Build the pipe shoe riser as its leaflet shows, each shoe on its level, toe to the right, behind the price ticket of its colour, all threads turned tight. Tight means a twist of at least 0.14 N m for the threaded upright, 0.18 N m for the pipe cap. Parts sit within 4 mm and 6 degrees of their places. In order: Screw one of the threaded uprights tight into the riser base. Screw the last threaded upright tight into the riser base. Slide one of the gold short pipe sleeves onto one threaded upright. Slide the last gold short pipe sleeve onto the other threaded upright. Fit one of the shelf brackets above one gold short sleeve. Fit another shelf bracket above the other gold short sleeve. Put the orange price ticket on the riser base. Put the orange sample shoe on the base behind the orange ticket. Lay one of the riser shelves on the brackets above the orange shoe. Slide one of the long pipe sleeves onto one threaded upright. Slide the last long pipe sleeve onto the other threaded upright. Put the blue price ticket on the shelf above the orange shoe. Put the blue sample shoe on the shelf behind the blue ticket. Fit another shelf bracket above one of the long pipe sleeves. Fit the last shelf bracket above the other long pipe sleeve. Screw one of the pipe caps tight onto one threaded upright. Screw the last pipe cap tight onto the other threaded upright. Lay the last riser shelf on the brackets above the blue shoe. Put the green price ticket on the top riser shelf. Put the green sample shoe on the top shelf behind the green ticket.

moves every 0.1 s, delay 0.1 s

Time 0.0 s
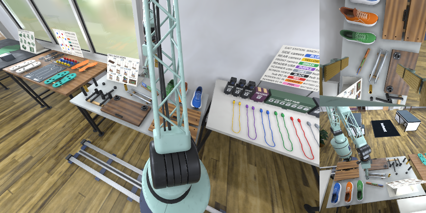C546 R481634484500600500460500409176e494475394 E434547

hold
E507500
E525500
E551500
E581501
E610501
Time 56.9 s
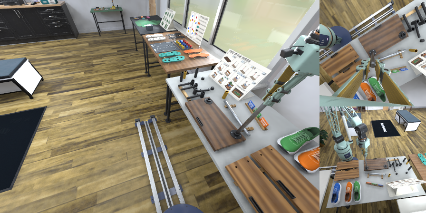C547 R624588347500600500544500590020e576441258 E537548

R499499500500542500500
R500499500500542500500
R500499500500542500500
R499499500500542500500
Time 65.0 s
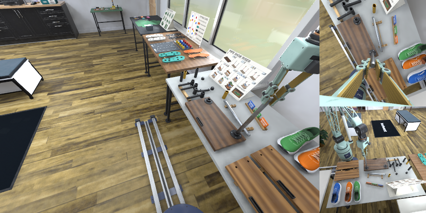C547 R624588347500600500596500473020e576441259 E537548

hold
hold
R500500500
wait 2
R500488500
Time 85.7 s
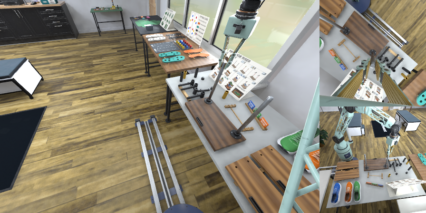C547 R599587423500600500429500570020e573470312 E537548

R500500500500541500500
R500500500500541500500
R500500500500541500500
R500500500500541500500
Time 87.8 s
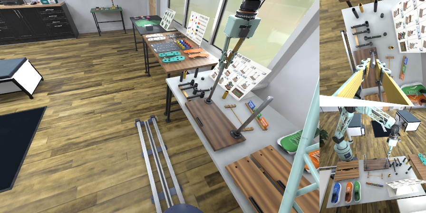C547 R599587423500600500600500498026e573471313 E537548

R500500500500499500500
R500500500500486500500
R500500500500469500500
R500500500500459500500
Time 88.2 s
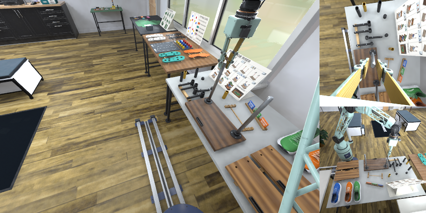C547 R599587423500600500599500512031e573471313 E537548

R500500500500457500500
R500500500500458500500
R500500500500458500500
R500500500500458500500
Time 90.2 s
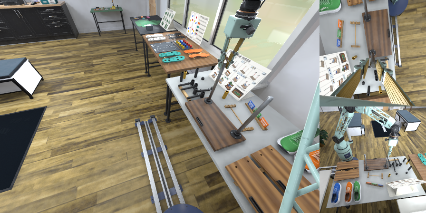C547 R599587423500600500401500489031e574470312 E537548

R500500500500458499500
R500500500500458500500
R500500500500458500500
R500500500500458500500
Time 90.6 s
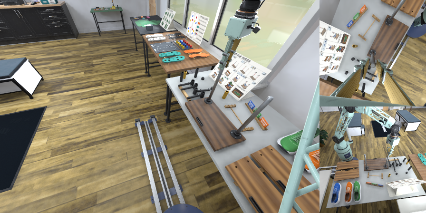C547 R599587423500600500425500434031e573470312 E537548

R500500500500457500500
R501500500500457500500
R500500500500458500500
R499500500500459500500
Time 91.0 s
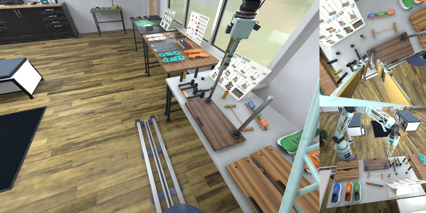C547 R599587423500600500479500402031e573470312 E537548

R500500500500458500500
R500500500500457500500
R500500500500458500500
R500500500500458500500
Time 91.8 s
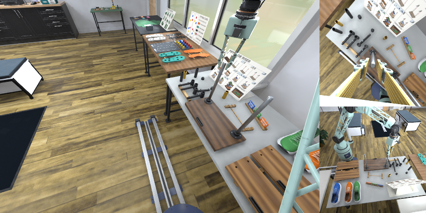C547 R599587423500600500586500448031e573470312 E537548

hold
hold
R500500500500501500469
hold
hold
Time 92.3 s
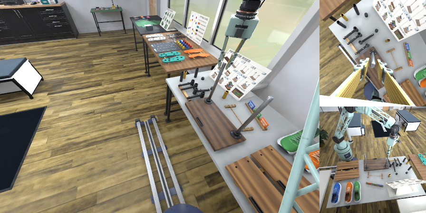C547 R599587423500600500591500458031e573470312 E537548

hold
hold
hold
R500500500500506500500
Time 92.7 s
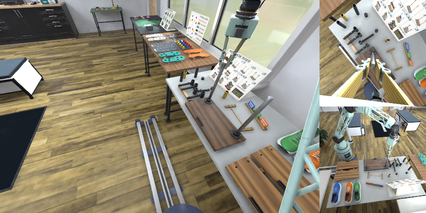C547 R599587423500600500590500457020e573470312 E537548

R500500500500522500500
R500501500500536500500
R500501500500542500500
R500501500500543500500
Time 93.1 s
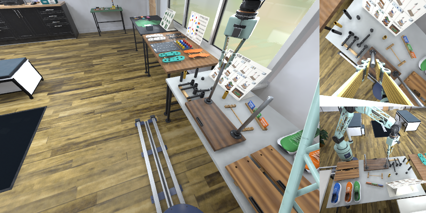C547 R599587423500600500575500433020e573470312 E537548

R500501500500542500500
R500500500500542500500
R500500500500542500500
R500500500500542500500
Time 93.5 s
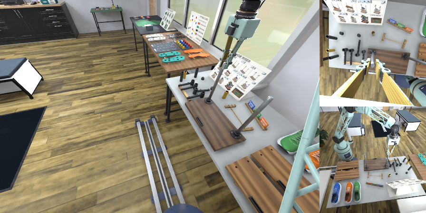C547 R599587423500600500521500402020e573470312 E537548

R500500500500542500500
R500500500500542500500
R500500500500543500500
R500500500500542500500
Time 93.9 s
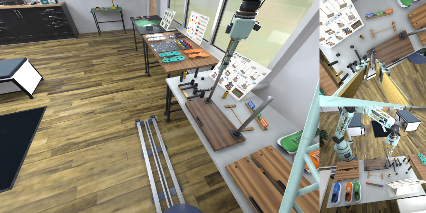C547 R599587423500600500460500408020e573470312 E537548

R500500500500542500500
R500500500500542500500
R500500500500543500500
R500500500500542500500
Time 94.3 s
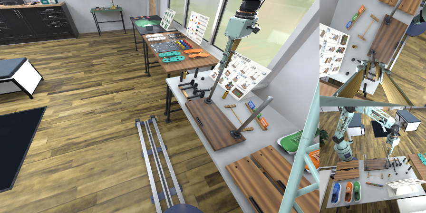C547 R599587423500600500414500449020e573470312 E537548

R500500500500542500500
R500500500500542500500
R500500500500542500500
R500500500500542500500
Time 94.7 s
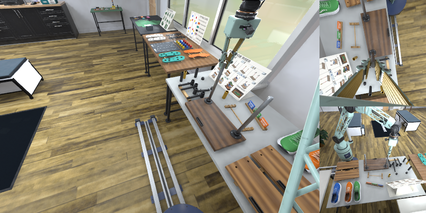C547 R599587423500600500400500509020e573470312 E537548

R500500500500542500500
R500500500500543500500
R500500500500542500500
R500500500500542500500
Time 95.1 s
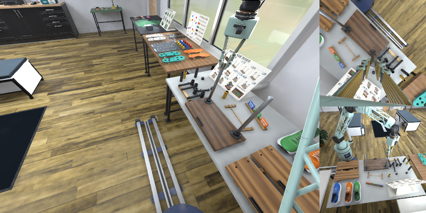C547 R599587423500600500425500566020e573470312 E537548

R500500500500542500500
R500500500500542500500
R500500500500542500500
R500500500500542500500
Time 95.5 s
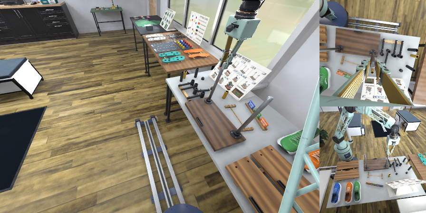C547 R599587423500600500477500597020e573470313 E537548

R500500500500542500500
R500500500500542500500
R500500500500543500500
R500500500500543500500
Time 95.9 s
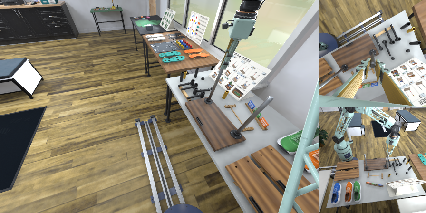C547 R599587423500600500538500592020e573470313 E537548

R500500500500542500500
R500500500500542500500
R500500500500542500500
R500500500500542500500
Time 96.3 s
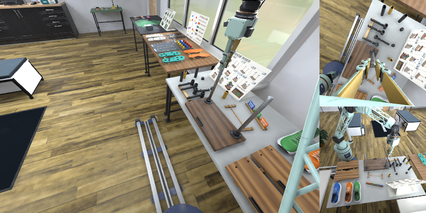C547 R599587423500600500585500552020e573471313 E537548

R500500500500541500500
R500500500500529500500
hold
R500500500500502500500
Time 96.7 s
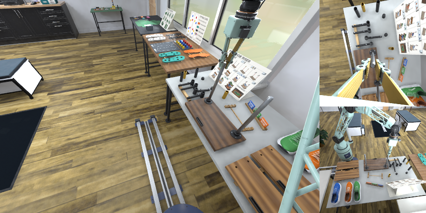C547 R599587423500600500600500500020e573471313 E537548

hold
R500500500500500500510
hold
hold
hold
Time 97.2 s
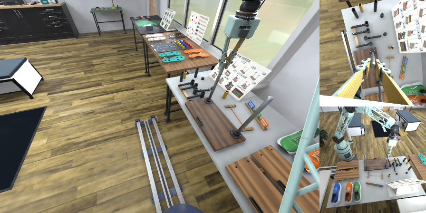C547 R599587423500600500600500498023e573471313 E537548

R500500500500499500500
R500500500500486500500
R500500500500469500500
R500500500500459500500
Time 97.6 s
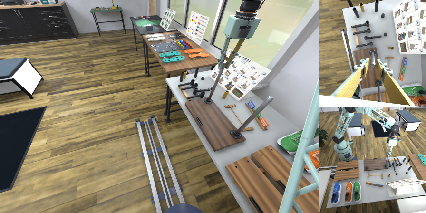C547 R599587423500600500600500505030e573470313 E537548

R500500500500458500500
R500500500500458500500
R500500500500457500500
R500500500500457500500
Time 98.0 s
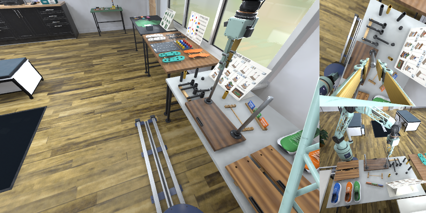C547 R599587423500600500579500561030e573470313 E537548

R500500500500458500500
R500500500500458500500
R500500500500458500500
R500500500500458500500
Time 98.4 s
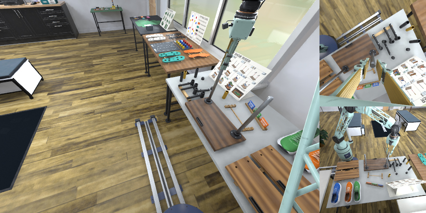C547 R599587423500600500527500596030e573470312 E537548

R500500500500458500500
R500500500500458500500
R500500500500458500500
R500500500500458500500
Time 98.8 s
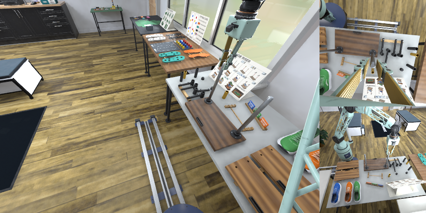C547 R599587423500600500466500594030e573470312 E537548

R500500500500458500500
R500500500500458500500
R500500500500458500500
R500500500500458500500
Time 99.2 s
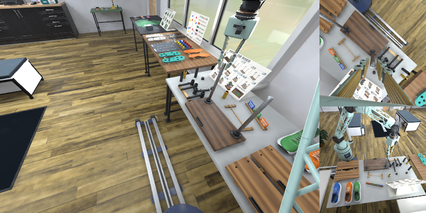C547 R599587423500600500417500556030e573470312 E537548

R500500500500458500500
R500500500500457499500
R500501500500458499500
R500500500500458500500
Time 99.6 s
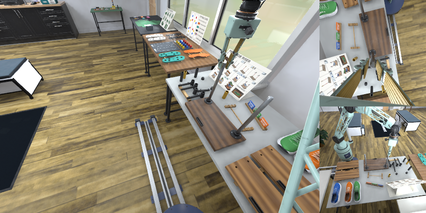C547 R599587423500600500400500497030e573470312 E537548

R500500500500458500500
R500500500500458500500
R500500500500458500500
R501500500500458500500
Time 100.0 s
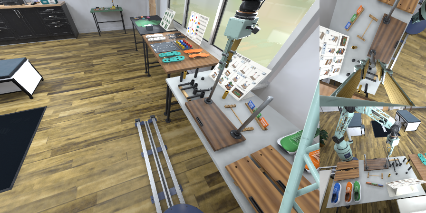C547 R599587423500600500420500439030e573470312 E537548

R500500500500458500500
R500500500500458500500
R500500500500457500500
R500500500500458500500
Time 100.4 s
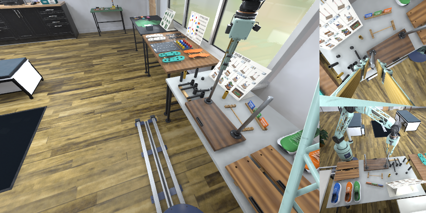C547 R599587423500600500471500404030e573470312 E537548

R500500500500458500500
R500500500500458500500
R500500500500458500500
R500500500500458500500
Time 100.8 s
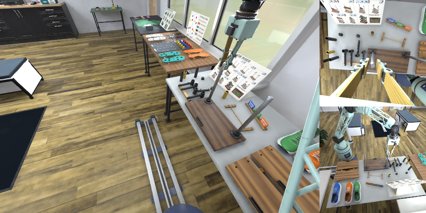C547 R599587423500600500532500405030e574470313 E537548

R500500500500458500500
R500500500500458500500
R500500500500464500500
R500500500500480500500
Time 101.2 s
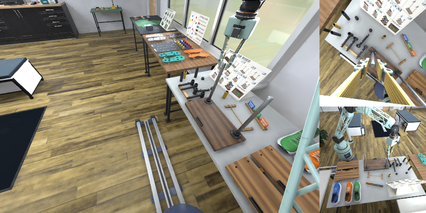C547 R599587423500600500582500442030e574471313 E537548

hold
hold
R500500500500501500470
hold
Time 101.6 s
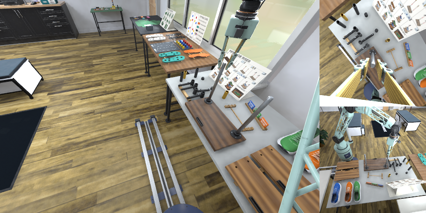C547 R599587423500600500591500458030e573471313 E537548

R500500500500500500500
hold
hold
hold
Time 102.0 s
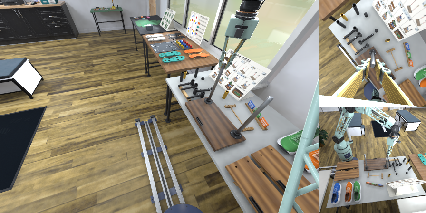C547 R599587423500600500591500458020e573471313 E537548

R500500500500506500500
R500500500500522500500
R500501500500537500500
R500501500500542500500
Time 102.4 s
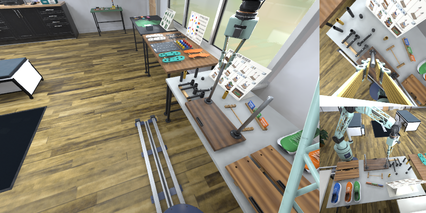C547 R599587423500600500579500439020e573471313 E537548

R500501500500542500500
R500501500500542500500
R500501500500542500500
R500501500500542500500
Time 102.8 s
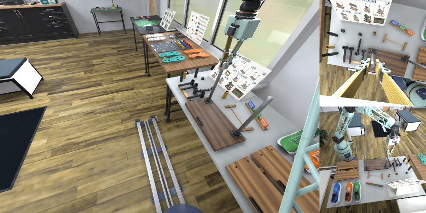C547 R599587423500600500529500404020e573470313 E537548

R500500500500542500500
R500500500500542500500
R500500500500542500500
R500500500500543500500
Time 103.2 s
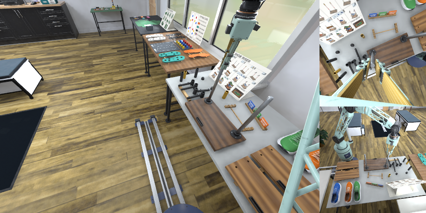C547 R599587423500600500467500405020e573470312 E537548

R500500500500542500500
R500500500500542500500
R500500500500542500500
R500500500500543500500
